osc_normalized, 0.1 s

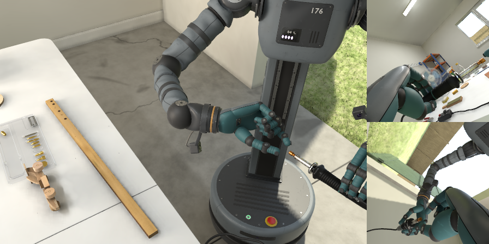R 485 -32 214, 61 80 -1, -79 61 5, 10, tips 14 29 125, 15 65 125, 6 43 74, -10 40 66, -22 39 59. L 576 95 219, 69 -44 -57, -45 37 -82, 15, tips 15 -30 124, 21 -60 125, 4 -60 125, -12 -59 121, -28 -57 109. Camera 1064 -104 771, -73 -17 -67, -22 98 0

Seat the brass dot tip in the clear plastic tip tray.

[0.000, 0.000, 0.000, 0.205, 0.257, -0.002, 0.78, 0.000, 0.000, 0.000, 0.000, 0.000, 0.000, 0.000, 0.000, 0.000, 0.000, 0.000, 0.000, 0.000, 0.000, 0.000, 0.000, 0.000, 0.000, 0.000, 0.000, 0.000, 0.98, 0.000, 0.000, 0.000, 0.000, 0.000, 0.000, 0.000, 0.000, 0.000, 0.000, 0.000, 0.000, 0.000, 0.000, 0.000]
